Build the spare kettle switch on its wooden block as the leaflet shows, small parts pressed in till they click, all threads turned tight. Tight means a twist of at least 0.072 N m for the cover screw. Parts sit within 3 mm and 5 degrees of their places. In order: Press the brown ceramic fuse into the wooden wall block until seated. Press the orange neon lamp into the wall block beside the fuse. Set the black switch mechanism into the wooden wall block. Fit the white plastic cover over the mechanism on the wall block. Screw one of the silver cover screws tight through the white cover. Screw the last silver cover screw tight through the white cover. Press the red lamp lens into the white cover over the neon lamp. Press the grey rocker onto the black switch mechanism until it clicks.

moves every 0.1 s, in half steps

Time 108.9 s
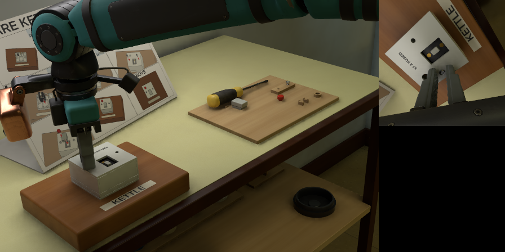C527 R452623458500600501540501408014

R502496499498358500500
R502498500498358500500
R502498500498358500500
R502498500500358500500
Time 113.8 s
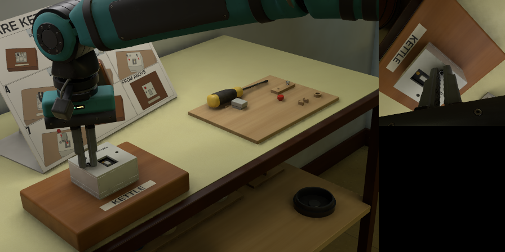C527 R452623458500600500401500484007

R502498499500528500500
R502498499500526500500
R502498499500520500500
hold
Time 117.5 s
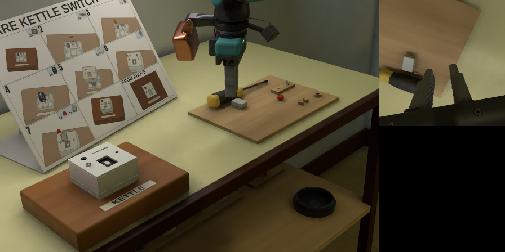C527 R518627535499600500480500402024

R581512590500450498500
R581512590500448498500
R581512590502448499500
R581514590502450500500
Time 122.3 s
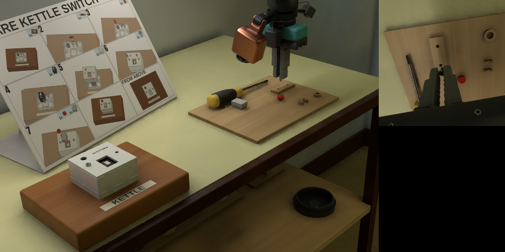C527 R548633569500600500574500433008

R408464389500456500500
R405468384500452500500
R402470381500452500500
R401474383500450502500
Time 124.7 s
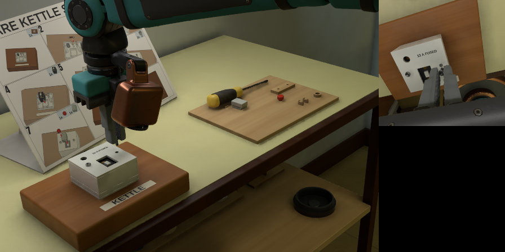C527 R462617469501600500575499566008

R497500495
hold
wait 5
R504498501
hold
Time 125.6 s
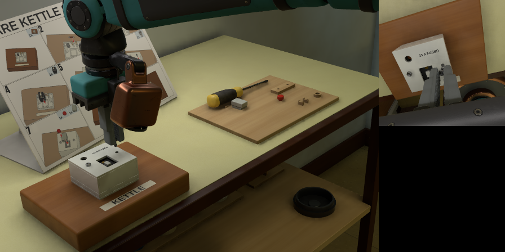C527 R462618468500600500574500567008

hold
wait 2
R502500500
R502504500
R502508500
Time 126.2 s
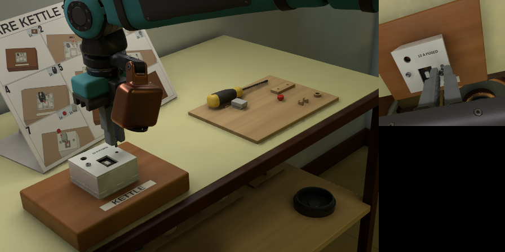C527 R462618469500600500574500567008

R502510499
R502510499
R502508499
R502506500
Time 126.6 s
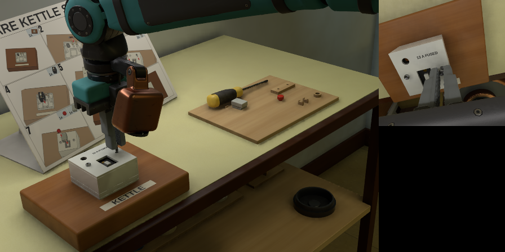C527 R462620469500600500574500567008

R502506500
hold
R502504499
R502504499
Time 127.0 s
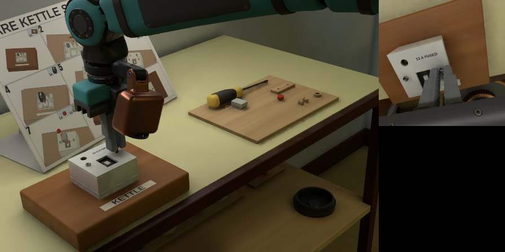C527 R462621469500600500574500567008

R502506499
R500506498
R500506500
R502506500
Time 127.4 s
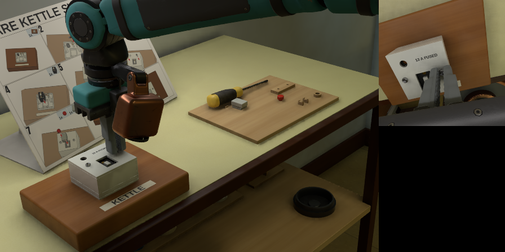C527 R462622469500600500574500567008

R502496500
hold
hold
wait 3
R502498499
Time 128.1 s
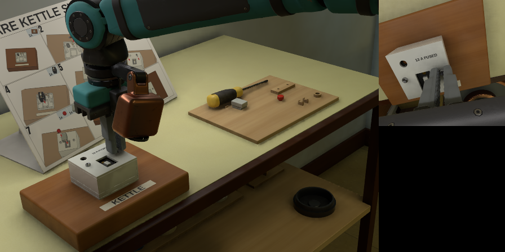C527 R462622469500600500574500567008

R502502499500508500500
R502502499500546500500
R502500500500592500500
R502498500500626500500
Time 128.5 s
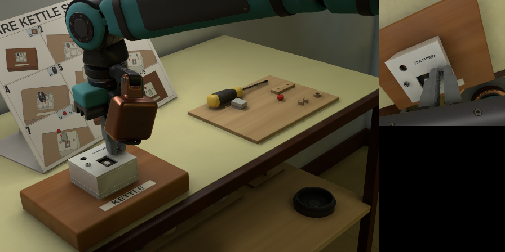C527 R462622469500600500586500551008

R502498500500644502500
R502498500501648502500
R502498499502650500500
R502498499502652500500
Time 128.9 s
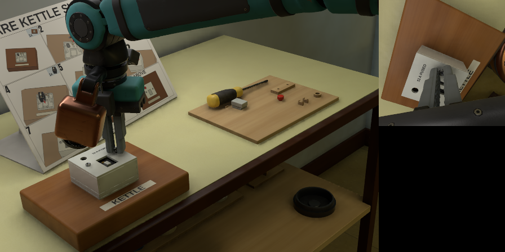C527 R462622469500600500597500474008

R502498499500652500500
R502498499500652500500
R502498499500652500500
R502498499500652500500
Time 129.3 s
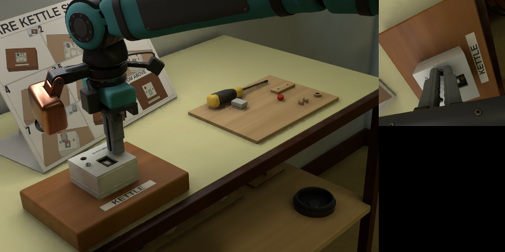C527 R462622469500600500546500411008

R502498499500652500500
R504498499502652500500
R504498499502652500500
R502498499500652500500
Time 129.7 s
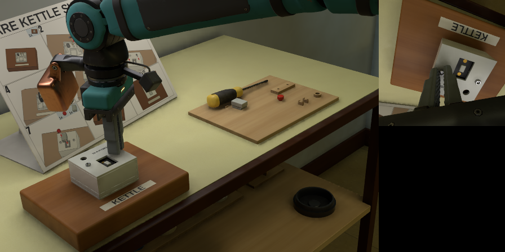C527 R462622469500600500475500403008

R502498499500652500500
R502498499500652500500
R502498499500652500500
R502498499500652500500
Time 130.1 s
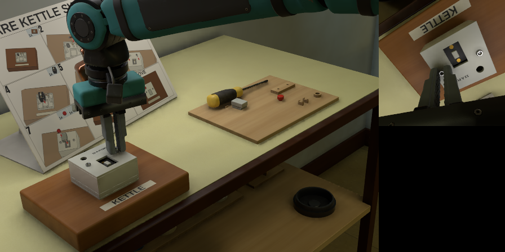C527 R462623469499600500407500463008

R502498499500652500500
R502498499498652500500
R502498499498652500500
R502498499498650500500
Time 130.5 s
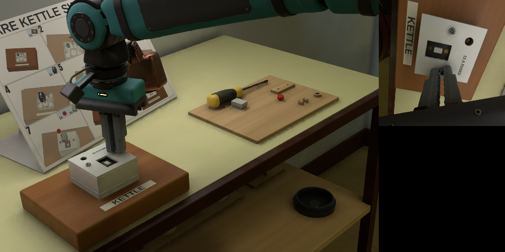C527 R462623469499600500410499544008

R502498499500650500500
R502498499498650500500
R502498499498652500500
R502498499498652500500
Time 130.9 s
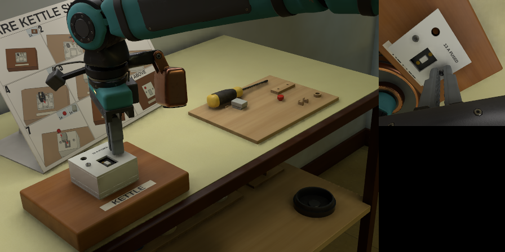C527 R462623469500600500472500596008

R502498499498644500500
R502498499498604500500
R502498499498560500500
hold
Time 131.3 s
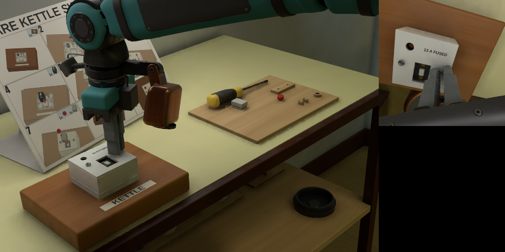C527 R462623469500600500534500594008

hold
hold
hold
R502498499500456500510
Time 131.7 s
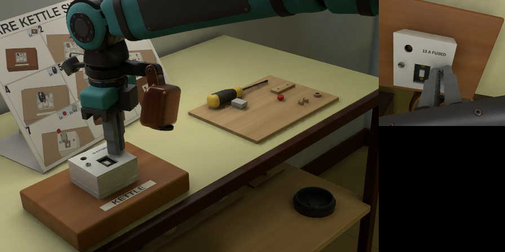C527 R462623469500600500538500593008

R502498499500408500506
R502498499500370500500
R500498500500354500500
R500498500500350500500
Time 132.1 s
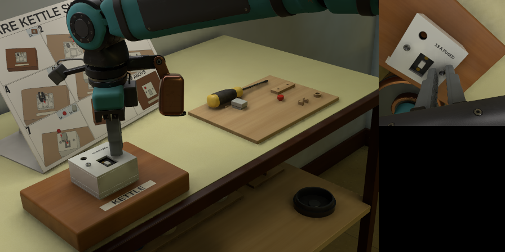C527 R462623469500600500482500598014

R500496500500348500500
R502496499500348500500
R502496499500348502500
R502498499500348502500
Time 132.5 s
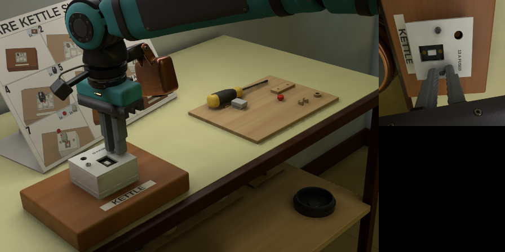C527 R462623469501600500415501552014

R502498500500348502500
R502498500501348502500
R502498500501348502500
R502498499502348500500
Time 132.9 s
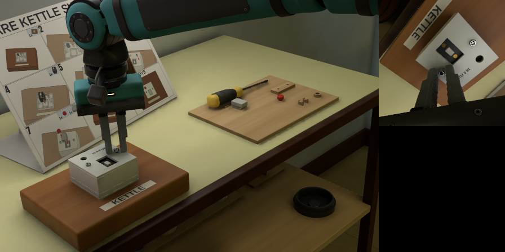C527 R462623469500600500404500472014

R502498499500348500500
R502498499500348500500
R502498499500348500500
R502496500500348500500
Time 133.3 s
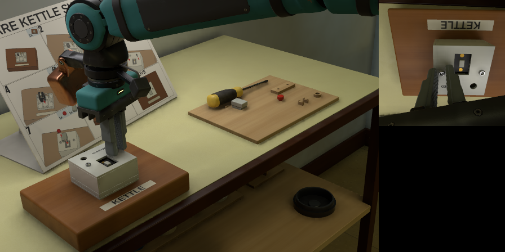C527 R462623469500600500447500415014

R502496500500348500500
R502498500498348500500
R502498499498348500500
R502498499498346500500
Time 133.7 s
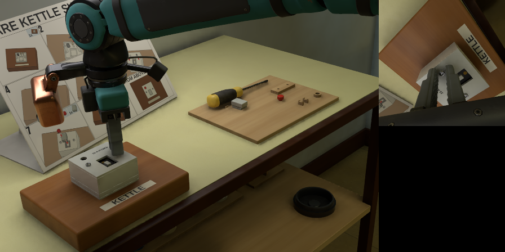C527 R462623469500600500537500407014

R502498499500346502500
R502498500500348502500
R502498500500348500500
R500498500500348500500
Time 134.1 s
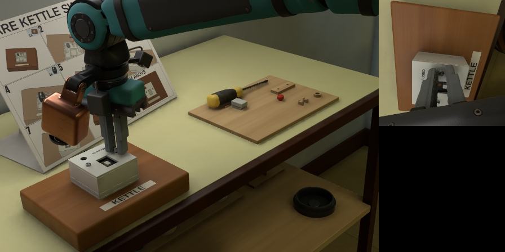C527 R463623469500600500594501466014

R500498498500348500500
R500498498500348500500
R502496499500356498500
R502496500500394498500
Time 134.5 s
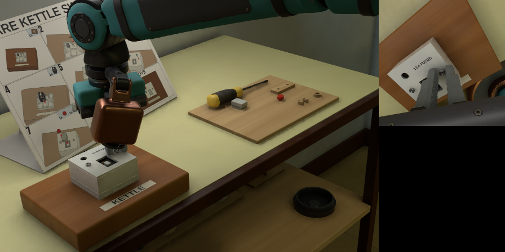C527 R462623469500600500589500546014

hold
R502498500500476500500
hold
R502498499
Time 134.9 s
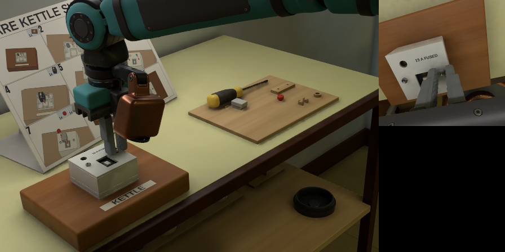C527 R462623469500600500574500568014

hold
R502498499500508500486
R502498499500546500500
R502498499500590500500
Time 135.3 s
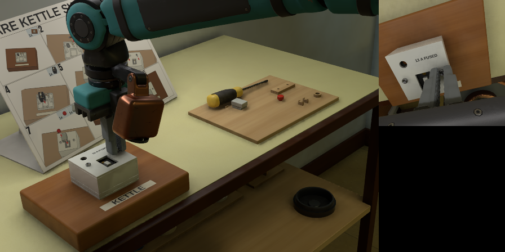C527 R462623469500600500577500564008

R502498499500626500500
R502498499500644500500
R502498499500650500500
R502498500500652500500
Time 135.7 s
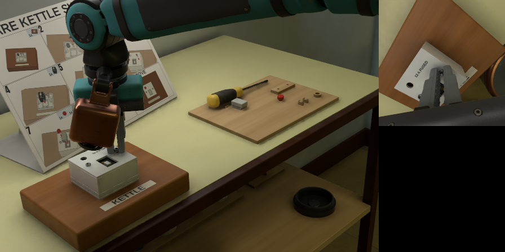C527 R462623469500600500600500496008

R502498500500652500500
R502498499500652500500
R502498499500652500500
R502498499500652500500
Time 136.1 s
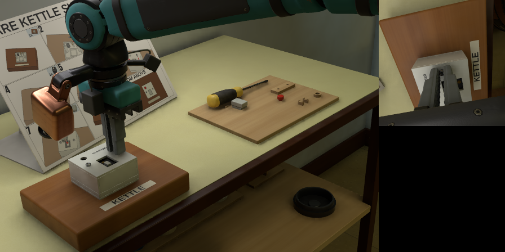C527 R462623469500600500564500424008

R502498499502652500500
R502498499502652500500
R502498499502652500500
R502498499500652500500
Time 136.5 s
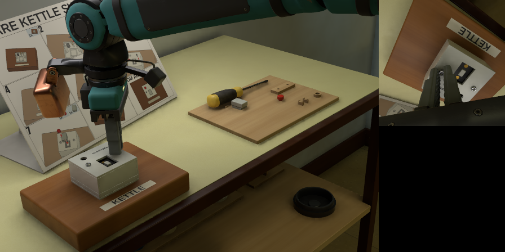C527 R462623469500600500487500401008

R502498499500652500500
R502498499500652500500
R502498499500652500500
R502498499500652500500
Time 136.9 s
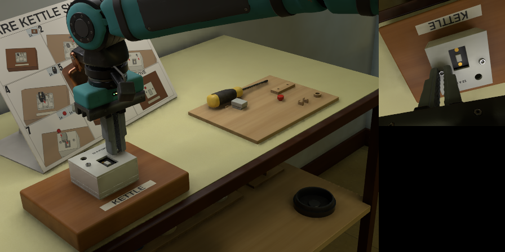C527 R462623469500600500418500443008

R502496499500652500500
R502496499500652500500
R502496499500652500500
R502496499500652500500
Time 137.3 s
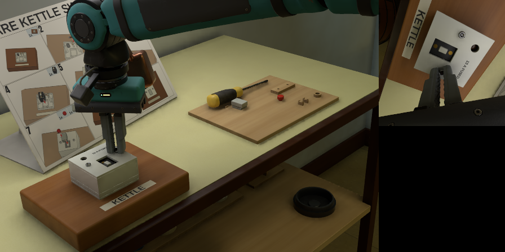C527 R462623469500600500403500523008

R502496499500652500500
R502496499498652500500
R502496499498652500500
R502496499498652500500
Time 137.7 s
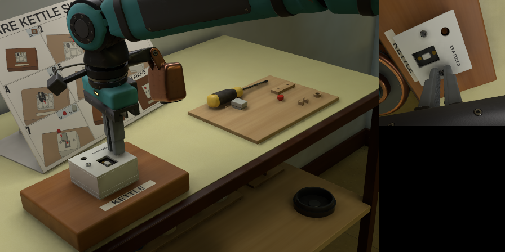C527 R462623469500600500443500582008

R502496499500652500500
R502496499500646500500
R502496499500606500500
R502496499500562500500
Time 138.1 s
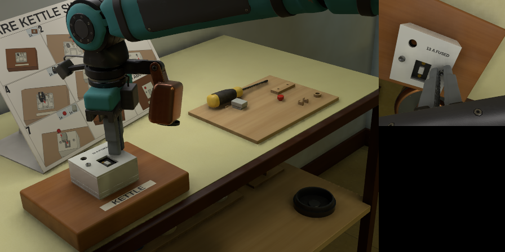C527 R462623469500600500521500598008

hold
hold
hold
hold
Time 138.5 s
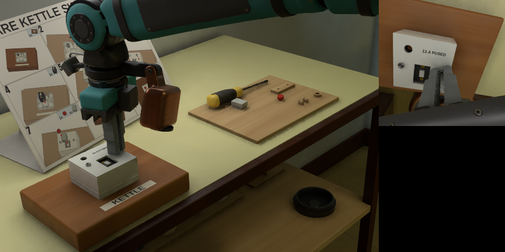C527 R462623469500600500538500593008

R502496499500454500510
R502496499500406500506
R502496499498368500500
R502496499498354500500
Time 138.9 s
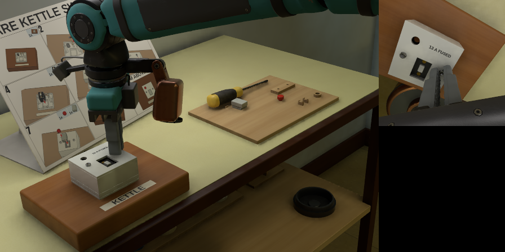C527 R462623469500600500502500600008

R502496499500348500500
R502498500500348500500
R500500500500348500500
R500500500500348500500
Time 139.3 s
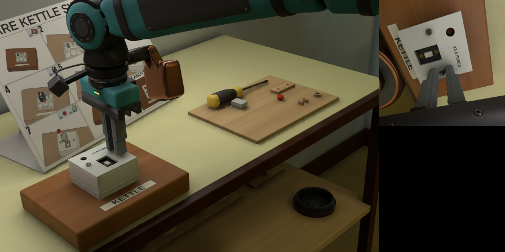C527 R462623469500600500427500569014

R500498498500348500500
R502498499500348502500
R502498499500348502500
R502498500500348502500
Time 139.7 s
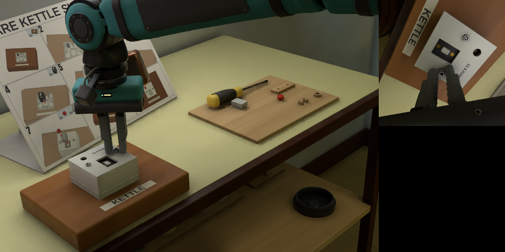C527 R462623469500600500400500503014

R502498500500348500500
R502498500500348500500
R502498499500348500500
R502498499500348502500
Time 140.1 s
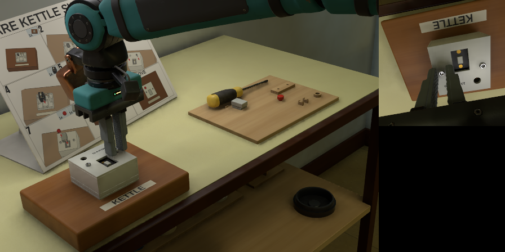C527 R462623469501600500439501421014

R502498499500348502500
R502498500500348502500
R502498500500348500500
R502498500500348500500
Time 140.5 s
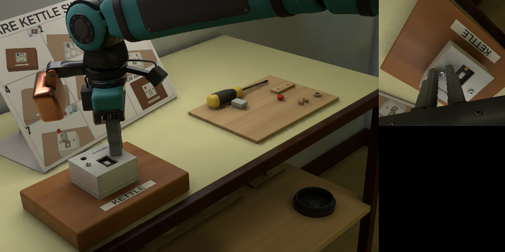C527 R462623469500600500518500402014

R502498499500346500500
R502498499498346500500
R502498499498348500500
R502498500498348500500
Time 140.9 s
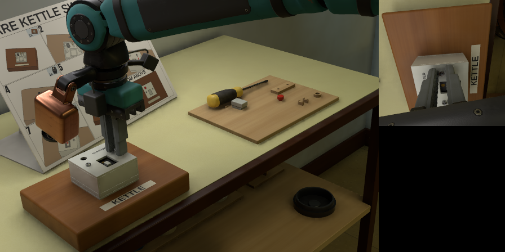C527 R462623469500600500585500448014

R502498500500348500500
R502496500500348500500
R502498499500348500500
R500498498500356500500
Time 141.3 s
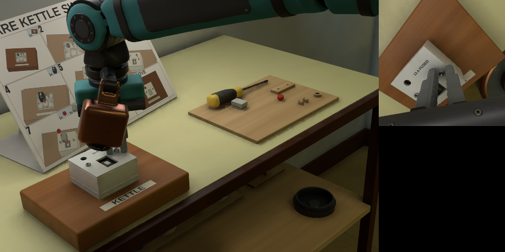C527 R462623469500600500596500528014

R500498498500394500500
hold
hold
R502498500500492500500
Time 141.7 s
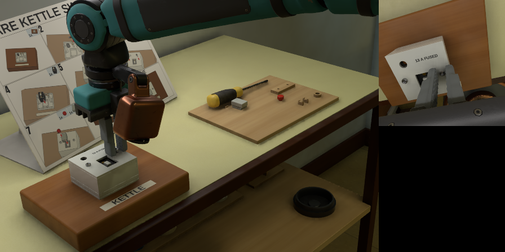C527 R462623469500600500574500568014

hold
hold
hold
R502498499500546500486
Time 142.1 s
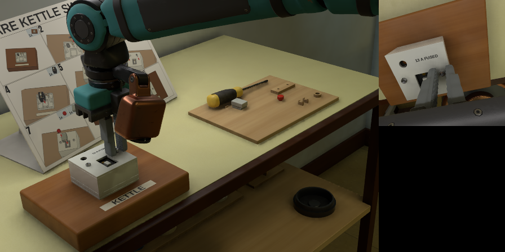C527 R462623469500600500573500569014

R502498499500594500500
R502498499500632500500
R502496499500646500500
R502496499500650500500
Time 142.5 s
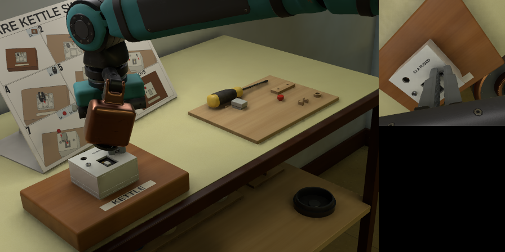C527 R462623469500600500596500527008

R502496499500652500500
R502496499500652500500
R502496499500652500500
R502496499502652500500
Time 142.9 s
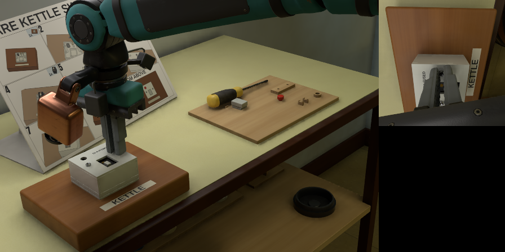C527 R462623469500600500579500439008

R502496499502652500500
R502496499502652500500
R502496499502652500500
R502496499502652500500
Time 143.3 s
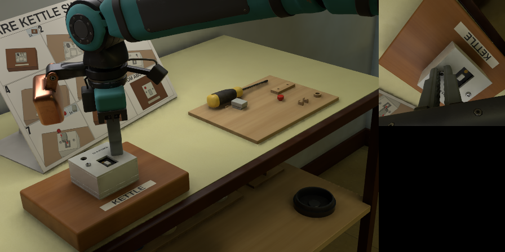C527 R462623469500600500518500402008

R502496499502652500500
R502496499500654500500
R502496499500654500500
R502496499500652500500
